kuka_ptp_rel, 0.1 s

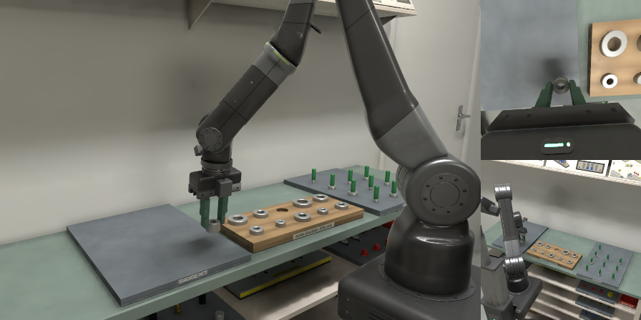R joints -37 35 103 -9 36 49, 464 197 83, 14 -1 -99, -9 -100 0, 33. Torso joints 501. Base. Camera -213 694 420, 74 -64 -23, -65 -76 0

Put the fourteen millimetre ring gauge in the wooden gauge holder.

PTP_REL {A1 3.07, A2 -0.45, A3 0.78, A4 0.47, A5 -0.62, A6 -3.39}
GRIP(20.0)
